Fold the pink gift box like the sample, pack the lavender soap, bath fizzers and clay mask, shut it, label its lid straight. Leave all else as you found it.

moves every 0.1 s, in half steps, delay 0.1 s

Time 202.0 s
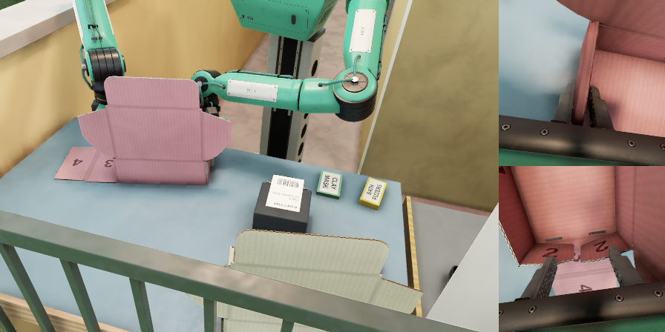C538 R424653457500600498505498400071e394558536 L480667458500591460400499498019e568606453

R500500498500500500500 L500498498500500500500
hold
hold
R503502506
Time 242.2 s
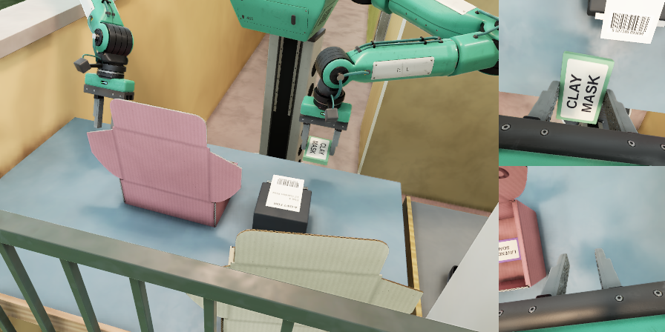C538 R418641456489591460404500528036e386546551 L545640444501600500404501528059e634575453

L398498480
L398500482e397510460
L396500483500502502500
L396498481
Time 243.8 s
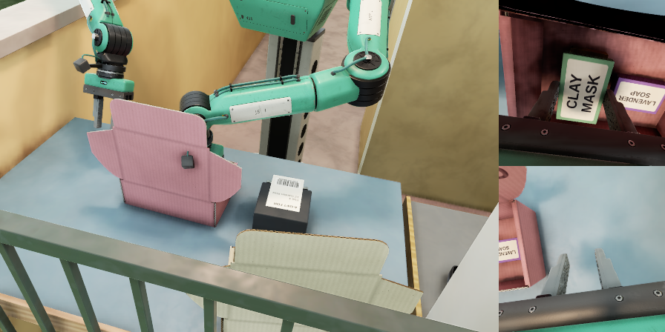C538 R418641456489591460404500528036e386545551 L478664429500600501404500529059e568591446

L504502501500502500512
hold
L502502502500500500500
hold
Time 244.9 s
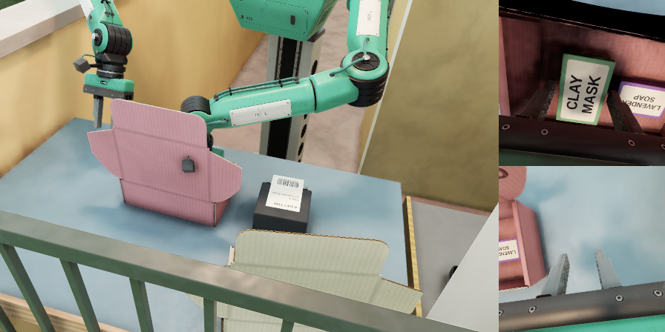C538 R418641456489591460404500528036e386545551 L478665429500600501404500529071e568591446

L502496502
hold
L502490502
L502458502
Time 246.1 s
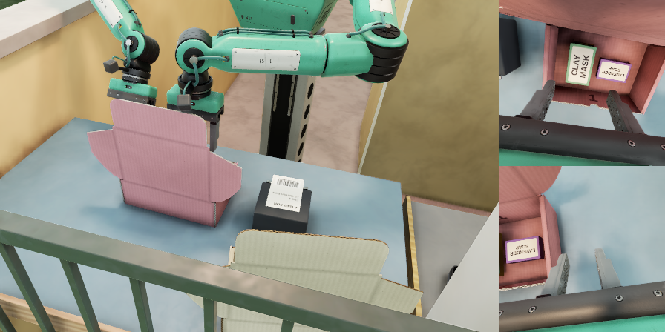C538 R435644455483580443404500528030e388554546 L477624428498600495404500529071e571572441

R571522490473500508500e524556458 L493402497492500501500e492448497
R542532484482500505500e523554466 L492402497492500503500e492450499
R513542476492500503500e517542477 L491406491492500503489e486454498
R496546472e516534482 L482414472492500501500e475454506
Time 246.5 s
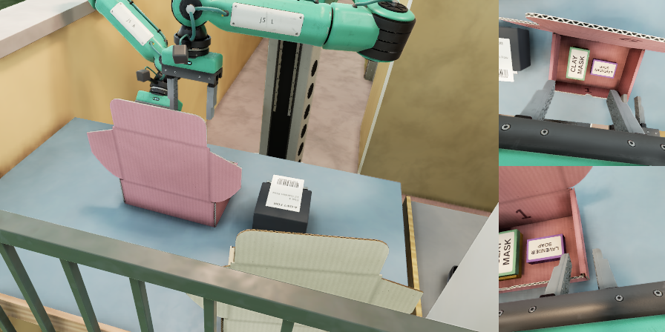C538 R444651451480571433404500529030e392565539 L475603427497599489404500529060e570560441

R493544477498500500490e514530484 L471430454492500501500e456460506
R494526487e509518491 L462454435494500501500e445472512
Re504508497 L461474429494500503500e441482515
L477488455
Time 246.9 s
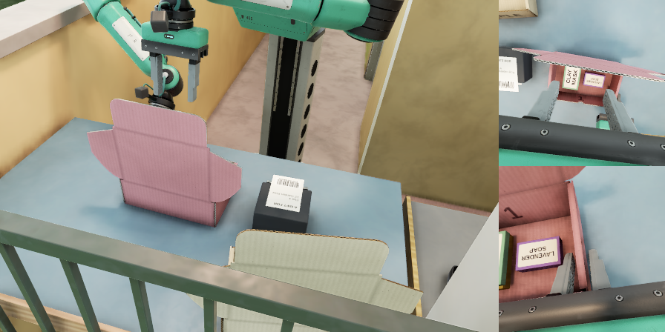C538 R443658447480570432404500529020e394569537 L467592414496599485404500529060e560553443

hold
L504498499498500500500
R502498502500500500480
hold
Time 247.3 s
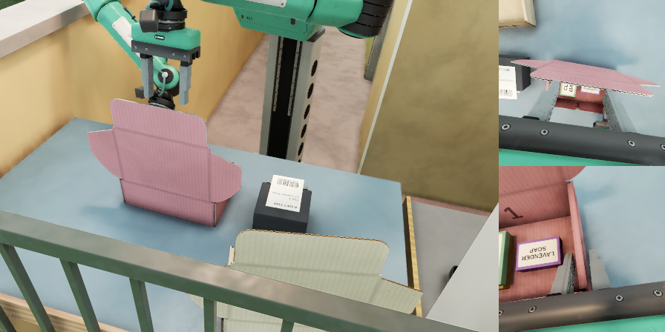C538 R443657447480571432404500529010e394569537 L466591411495599484404500529060e558552444

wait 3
R500502502
R500506502
hold
hold
R500506502502500500504 L500518502
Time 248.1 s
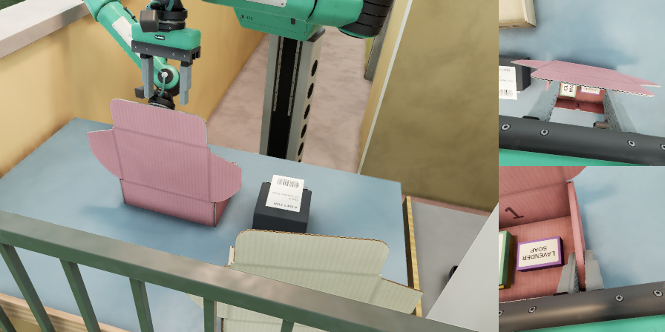C538 R443657447480571432404501529009e394570537 L466591412495599484404500529060e558553444

L501534506
L507526521
R500506502500500502500 L511512537
L515512544
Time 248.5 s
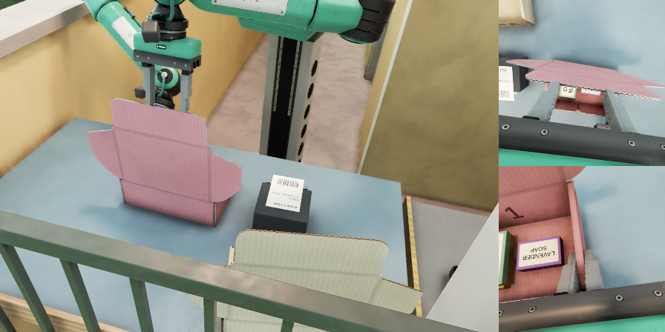C538 R443657447480571432404501529009e394570537 L467596414495598483404500529060e561556443

L515516546
L515520544
L512524543e514514496
L512532541e514516496
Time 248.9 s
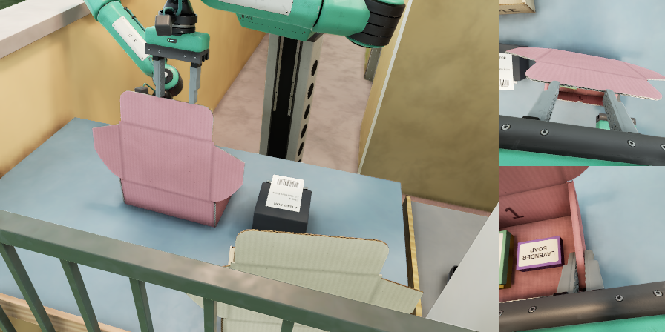C538 R443657447480571432404501528009e394570537 L470597424495598482404500529060e565557442

L511542535e514518496
L508554527
L506558515500502500500
L503554508492502503500
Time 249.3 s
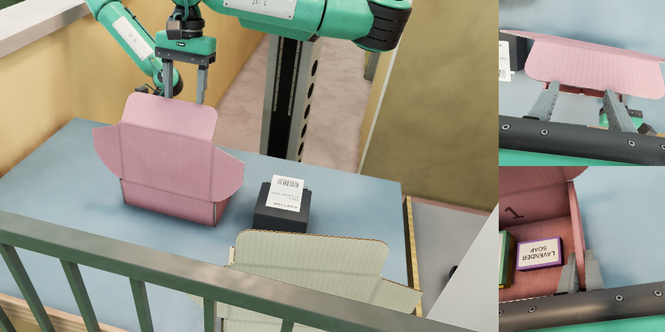C538 R443657447480570432404500528009e394570537 L472605431495598483404500529060e568561441

L502550502484500504500
L499544496475500508500
L499540490467500509500
L495538482465500509500
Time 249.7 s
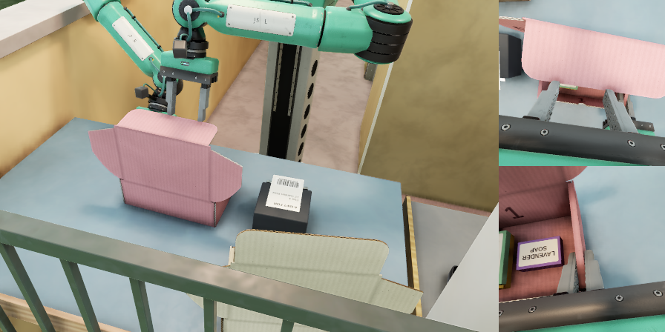C538 R443657447480570432404500528009e394570537 L472615431491594468404500529060e570566441

L497528480467500509494
L514488512481502507500e516492498
L537450545494502503494e530474496
R500502502 L553444545500512500500e553472492
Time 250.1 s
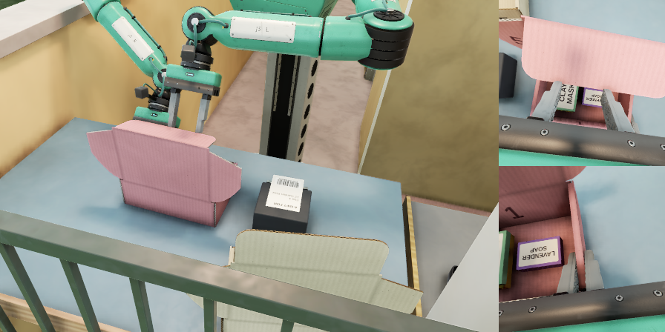C538 R443657447480570432404501528009e394569537 L473616431485586452404500530048e575564440

R500500502502500500531 L560460526502526500494e576482495
R503498504 L561478505502534500500e589494499
R503496506 L557488492500536500500e589492503
R505496509 L557498488498538500500
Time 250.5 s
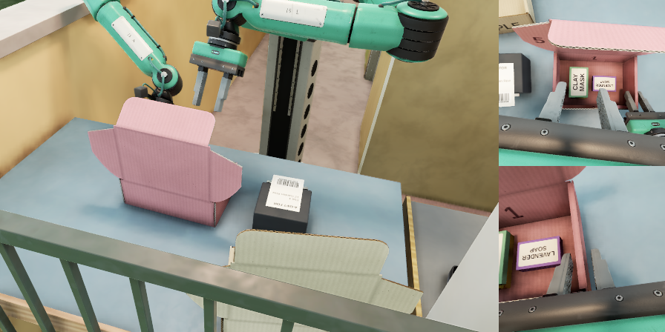C538 R443657448480571432404501528040e394569537 L486609435476586456412500548042e593561440

R504486512 L555496486498538500500
R503454524504492499500e484456516 L555496486498538502500
R501426534508482499500e476424528 L555500488500538502497
R492424525510472501500 L555500488498536500500
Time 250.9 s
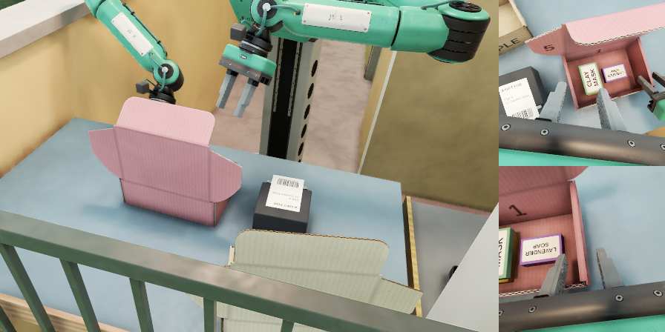C538 R444651451484572433403500524040e390561541 L498609432463586464430499571042e614561444

R481440509508468501500 L552500484498536500500
R473454496508466501500e481446537 L544500480500538500500
R471462492508464501500e486458532 L535502477500538502500
R471462492506464501500e490460528 L522506473498538502500
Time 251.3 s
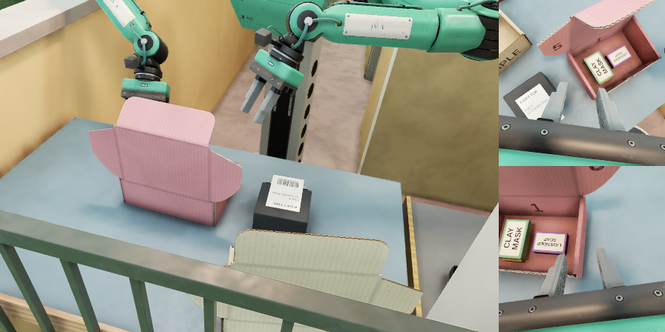C538 R439638453499577436400499500040e386548550 L508609427454585476453499588039e628562449

R471462492506466501500e497452521 L514508468498538502500
R471462492506466501500e505446509 L502508461498538502500
R470462490504466501500e507454507 L492510457500538502500
R472462488504466501500e499482510 L485510456500536502500
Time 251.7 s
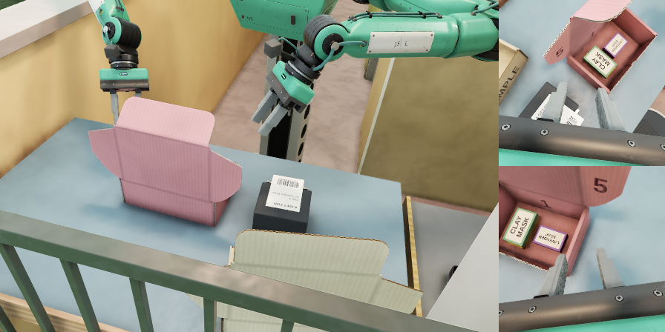C538 R433630451516579441404499473040e386537554 L510611419447584490480499598039e629564449

R474468488504466501500e488524514 L483514456498536502500
R478470485504466501500 L481514454499538504500
R480474485504464501500 L483512454499538504500
R485478478504462499500 L485514454498536502500
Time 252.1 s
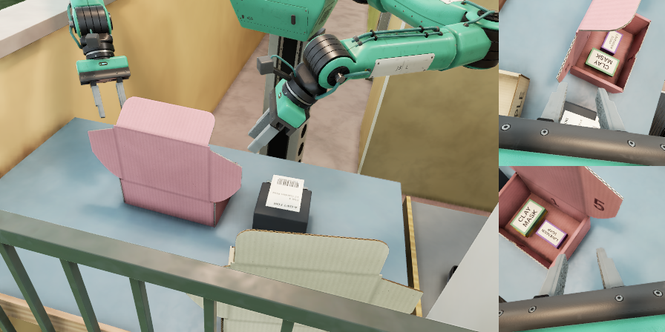C538 R427623447529581449414499449040e383544557 L506614409444583507509498600039e620569446

R488482473502464500500 L485512454498536502500
R489486469502464500500 L490508473500524502500
R491488467500464500500 L497500492
R493490465500464502500e530524443
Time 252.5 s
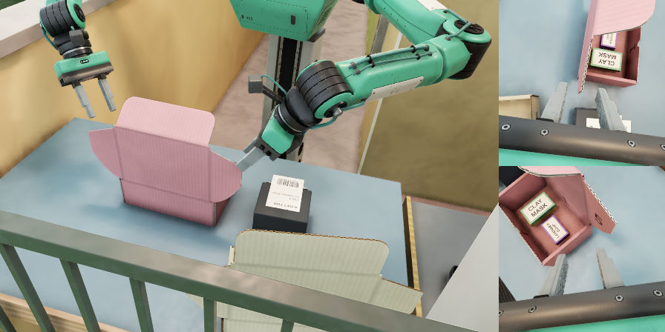C538 R424620440542582461431501427040e385553550 L503617400445582519530498595039e611571444

R495490464500466502500
R494490460500466500500
R492494461500464500500 L500500502
R492494461500464500500
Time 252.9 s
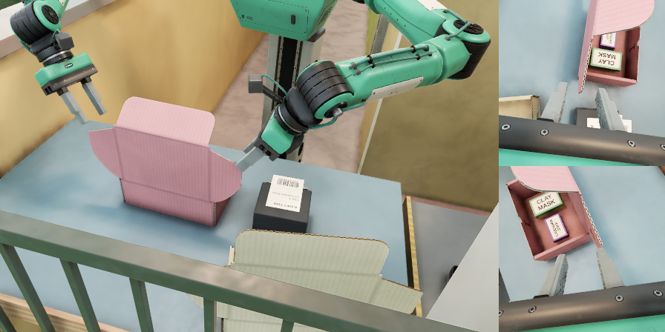C538 R422618431551582474453501412040e394558536 L503616401445582518529498596039e611571444

R493492465500468500500
R495492480500480502500
hold
R499498504498500500500
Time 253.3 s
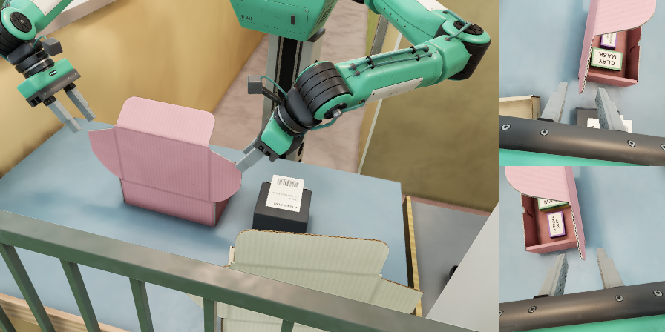C538 R420617425556582485472502404040e403560526 L503617400445582518529498596039e611571444

hold
hold
hold
hold
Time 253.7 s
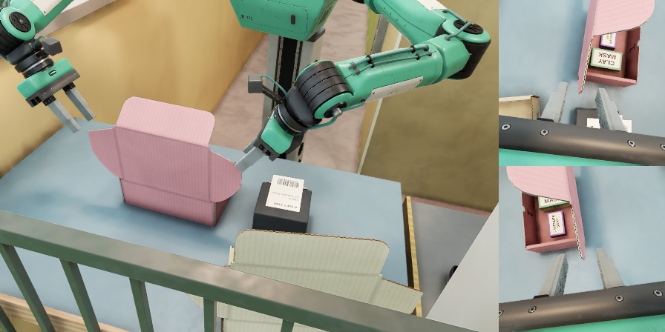C538 R420617425556582484472501404040e403561526 L503616401445582518529498596039e611571444

R503498504
R503496504
hold
hold
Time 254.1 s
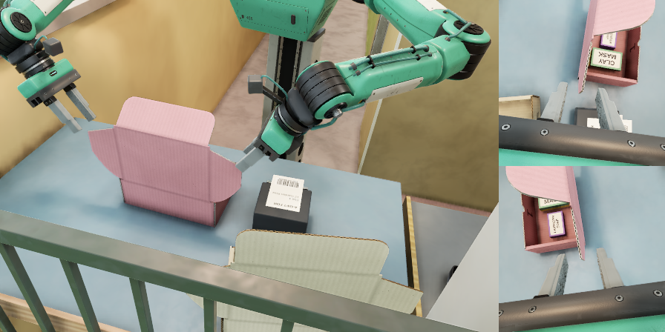C538 R421617425556582484471501404040e403560526 L503616401445582518529498596039e611571444

hold
R516522502498500500494 L487522508498500500494
R530544500496500501500e509518491 L472544514496500501500
R532552499496500501494e509524493 L466554517494500501494
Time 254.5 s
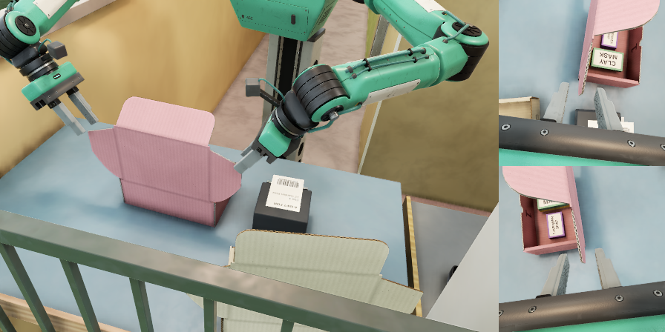C538 R424622424555582483471500404034e403562526 L500621402445582517529500596033e610574444

R530546500496500503500e509526493 L470548516494500501500
R519530503 L484528512
R507506503498500500500 L495506507
hold
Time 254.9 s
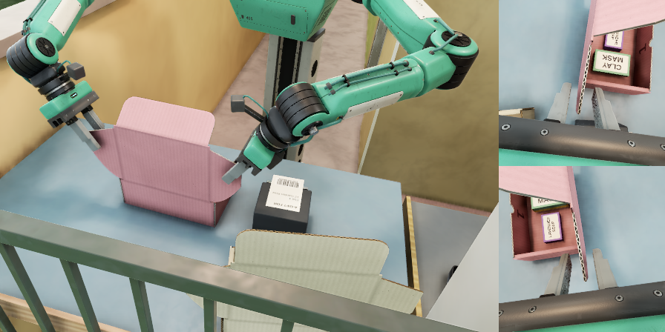C538 R428629424555582482471498404030e403565526 L496628404445582515529502596030e608576443

R501498504500500500494 L500498502500500500494
hold
R500498502500500500494 L500498502500500500494
hold
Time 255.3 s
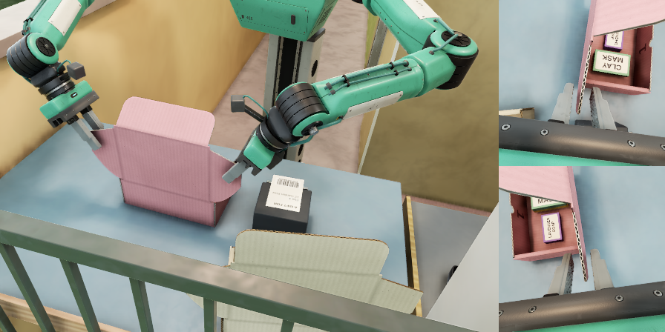C538 R428629424555582482471498404018e403565526 L496629404445582515530502596018e607577443

R501498504500500500494 L500496502500500500494
hold
R501498504500500500496 L500498502500500500496
L501498504
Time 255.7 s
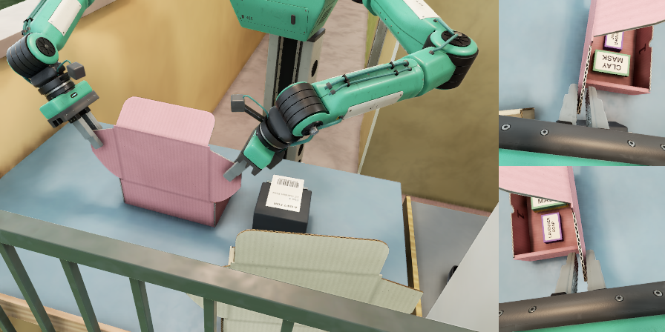C538 R428629424555582482471498404006e403565526 L496628404445582515530502596005e607576443

R500498502500500500497 L501498504498500500497
hold
R501498504498502500500 L501498504500498500500
R503498510498516500500 L499498508498486500500
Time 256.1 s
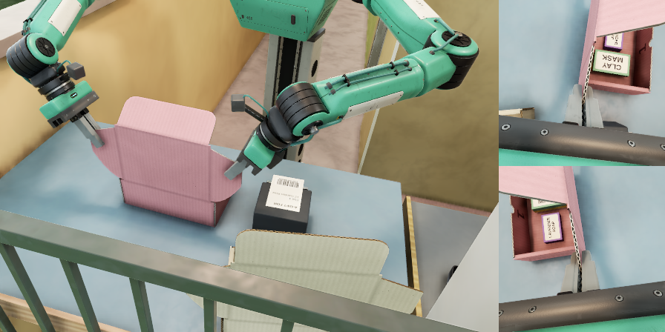C538 R428629424555582481471498404002e403565526 L496628404445582515529502596002e608576444

R506498515496530499500 L500498514496472503500e521492503
R509498517496534499500 L501498518496464503504e527484504
R508498515496534499500 L499498518498464502500
R510498513496536499500e476478530 L498498516498464502500
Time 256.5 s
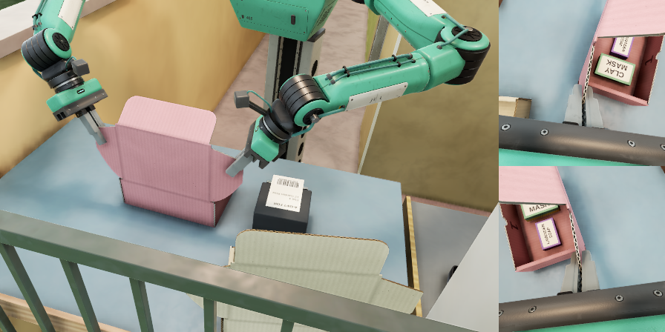C538 R429629427548581467449495414002e394562536 L497629407442581499505505600002e615574445

R510498515496536499500e479474525 L498498516498464502500
R512498514496536499500e487472520 L496498517498464502500e502494500
R512498512495536497500e492468513 L496498517498464502500
R512500510495536497500e501456504 L496498517498464502500
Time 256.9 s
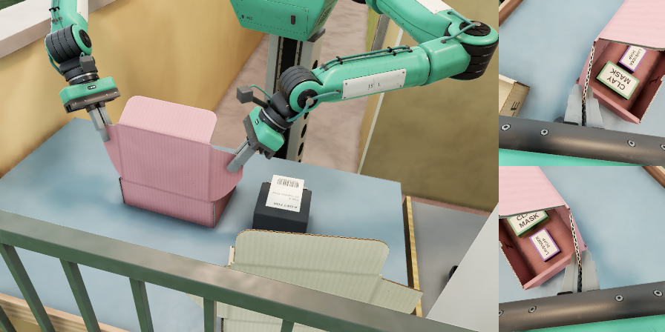C538 R431629430538579452426494433002e390554542 L497629410442579481477506597002e618572446

R512498510496536499500e507452495 L496498515498464502500
R512500510496536499500e511460490 L494500515499464504500
R512500510496534499500e514462488 L494500515499464504500
R514500510498534498500e512476488 L494500515499464504500
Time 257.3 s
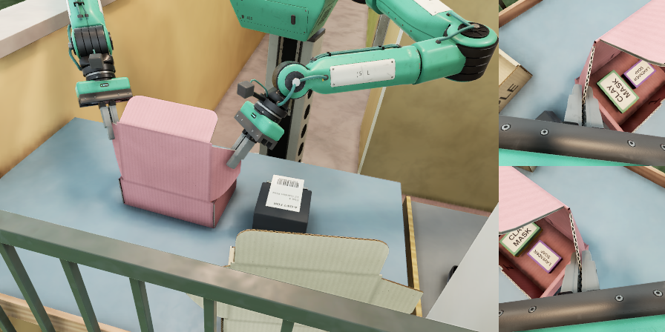C538 R433630432524577441411494456002e392543542 L496629413447577464451507587002e617574445

R515500508498534498500e505504491 L494498513499464504500
R513502508495536497500e497524496 L492498513499464504500
R513502508495536497500 L490500514499464504500
R513502506495534497500 L490500512499464504500
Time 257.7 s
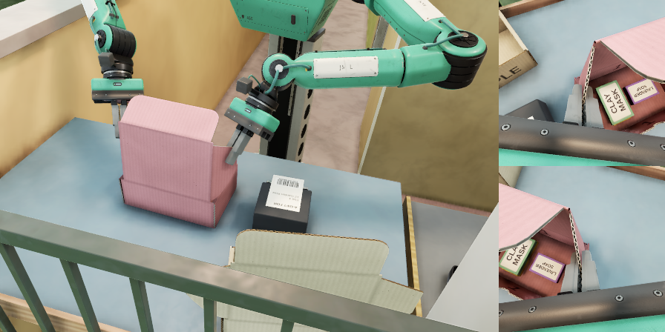C538 R436630433508575435402495482002e391546542 L494630416457575450428505570002e611578445

R513502504495534497500 L492500511499464504500
R512500502493536497500 L490498512499466504500
R514500502495536497500 L489500510499466504500
R514500502495534497500e518522473 L489500510499464506500
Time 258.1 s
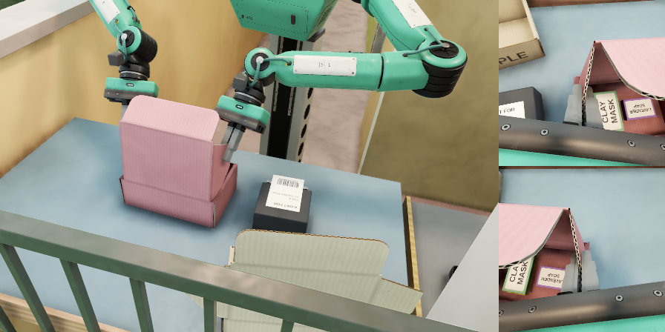C538 R439630434492573432401498510002e392554540 L492630418469573439412503547002e602583444

R512502500493534497500 L489500510499464506500e449520497
R512500500495534497500 L489498510499466506500e447514500
R512500502493534497500 L491498509497468505500e452514501
R510510511484520502500 L498508514487480506500e470522504
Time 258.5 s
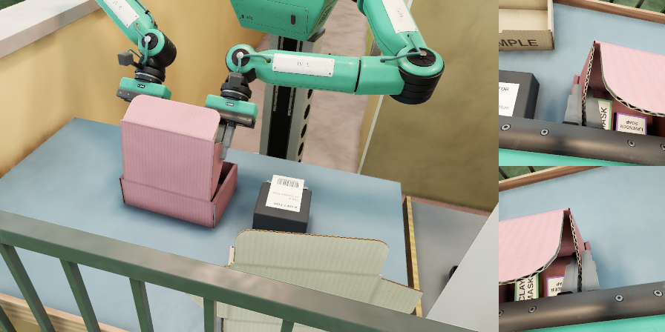C538 R442631434476571434407502536002e396557534 L490630419483570431403499523002e592587444

R507516517475506508500 L503514520475494508500e491526507
R505518521469500511500 L507516523471498508500e499526508
R505518521469500511500 L507516521469500507500
R503520520469500511500 L505518520471502506500
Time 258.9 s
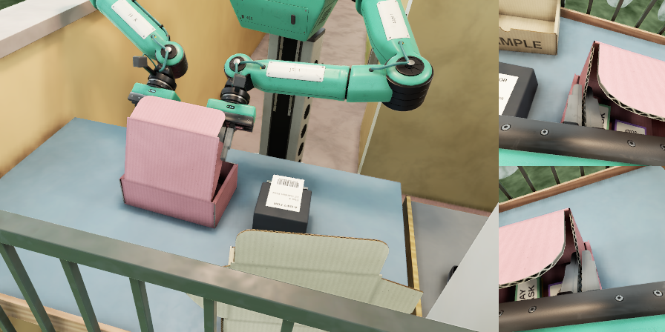C538 R443634437471553421407504537002e394567536 L491634423480553417402496520002e591593446

R503522518471498510500 L507520517471502506500
R503524520471496512500 L507520517468502505500
R503522518473496512522 L507518517470504504500
R502514512483498507500e505530503 L504510512482502503500
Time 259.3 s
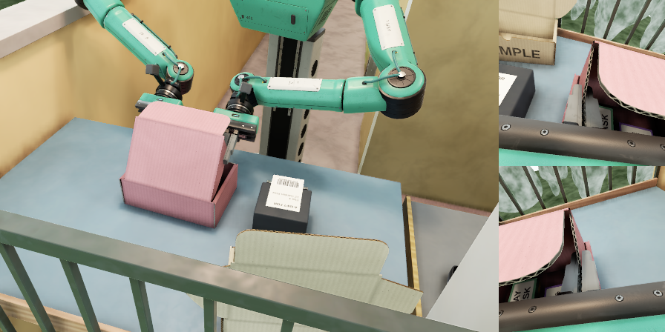C538 R444639441469532410406505534013e394579539 L492639427476532408403495524002e592599448

hold
hold
R501494508502500502500
R510480541508496503500
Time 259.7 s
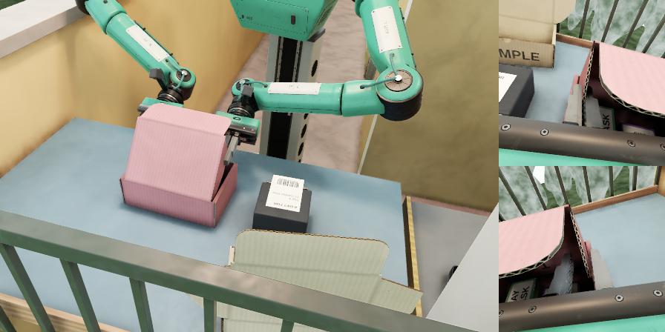C538 R444640442469530410406505534024e394579540 L492639427476530408403495524002e591600448

R515466573516490502506e468456533
R496464573524486499500
R476470556530484498500
R463474540534484495500
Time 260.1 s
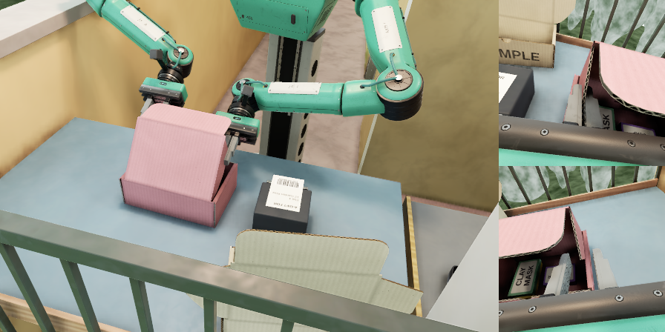C538 R444633456478545413403500524030e386567550 L492639427476530408403495524002e591600448

R462476528534484495515e473416550 Le498502500
R470476516532482497500e487414534 Le493496497
R480474505530480500500
R490472497528478500500e507426505
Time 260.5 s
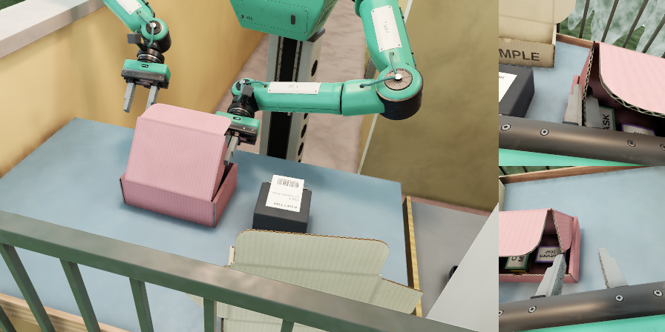C538 R437628460491565425401498510045e382549559 L492639427476530408403495524002e591599448

R499470492529478502500e510438497
R505470489529478502500e518442485
R508472487527476502500e521450479
R508470487527476504500e521460477
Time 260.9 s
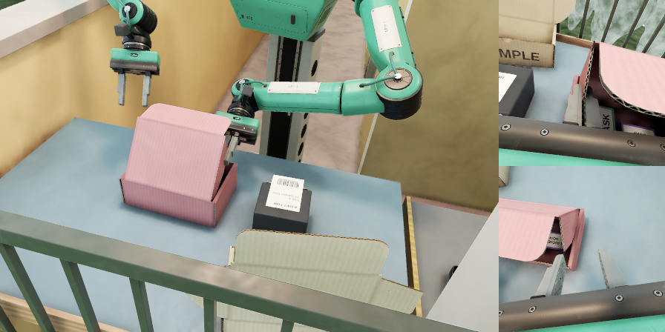C538 R437622457503579439400497491045e385536557 L492639427476530408403495524002e591599448

R508470487527476504500e522468473
R510474486527476504500e524474468
R512476484525476504540
R516480484523474505540
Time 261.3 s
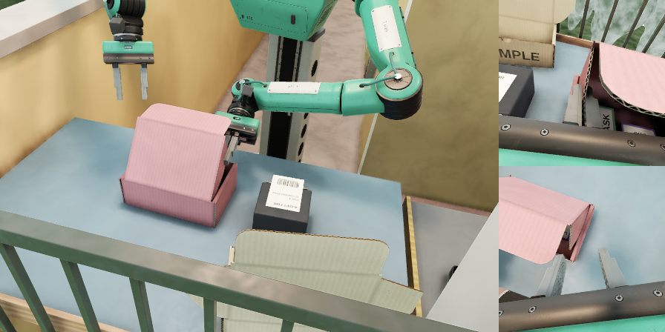C538 R439616453510590457404497473049e390530551 L492639427476530408403495524002e591599448

R518482483521472505540
R522488483519470507521
R526492482516468510500
R529498480512468510500e533506451
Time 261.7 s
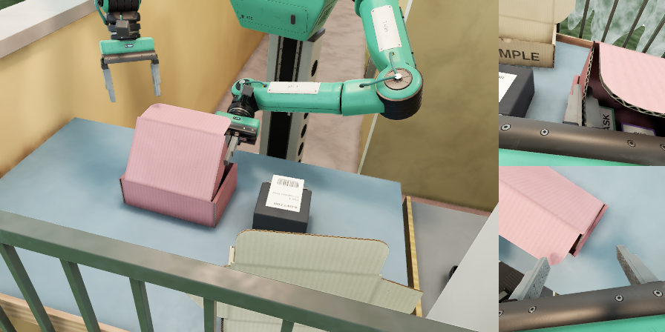C538 R444613449513595473413498451092e395531542 L492639427476530408403495524002e591599448

R531502479512468510500e535508450
R533504479510466511500e535514450
R533504479509466509500e538512452
R534504481509468509500
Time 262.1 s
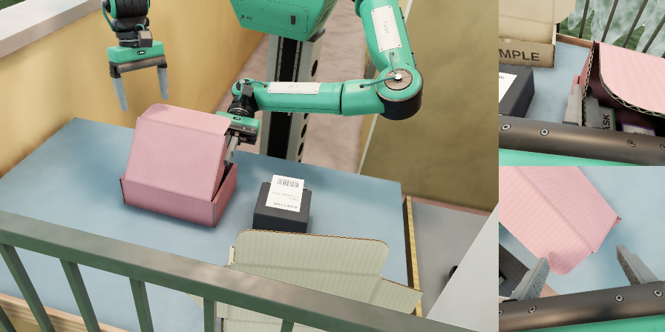C538 R450614444512598484429497430092e402532532 L492639427476530408403496524002e591599448

R534504483508468511500
R534506483508468511500
R536506483508468511500
R536506483508468511500
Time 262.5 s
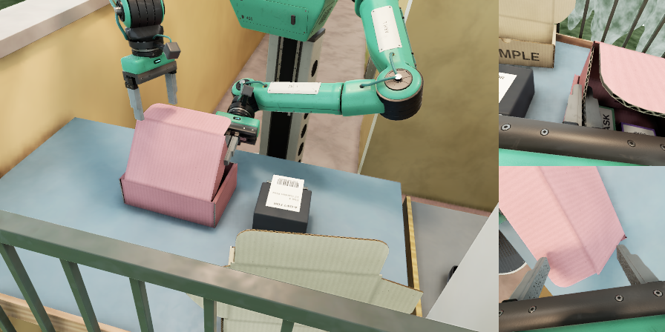C538 R458616439507600493449498414092e411535522 L492639427476530408403496524002e591599448

R536508483509468509500e550516456
R532522485507470509500e547520461
R527534490505474507500e540526466
R516524498503486504500
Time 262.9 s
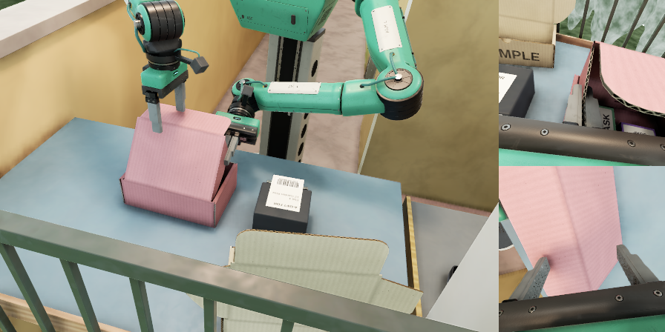C538 R465621436501600500470501405092e421538514 L492639427476530408403496524002e591599448

R504506501500496502500
hold
hold
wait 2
L498496502500500500522
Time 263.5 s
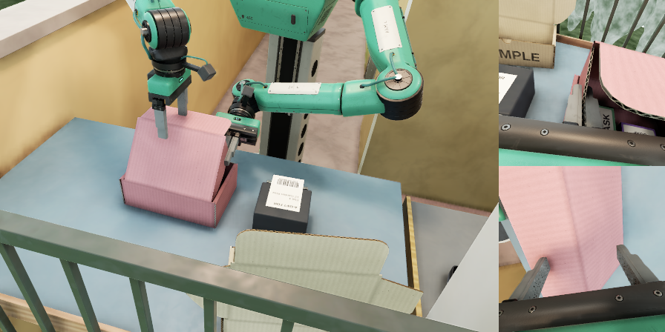C538 R466622436500600501472501404092e422539513 L493639427476530408403495524002e591599448

hold
L501496504
hold
L507486523503502495500
